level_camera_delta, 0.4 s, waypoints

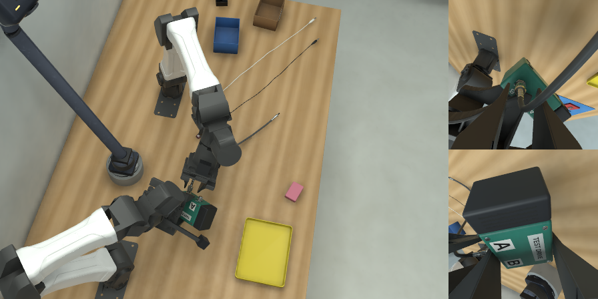R -43 1214 495, 26 78 57, -34 63 -70, 60. L -30 1192 546, -33 77 -55, 94 22 -25, 32. Camera 2168, 4 88 48, 100 -4 0

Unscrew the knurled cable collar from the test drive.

R500500500500500500490 L498502500470559434499
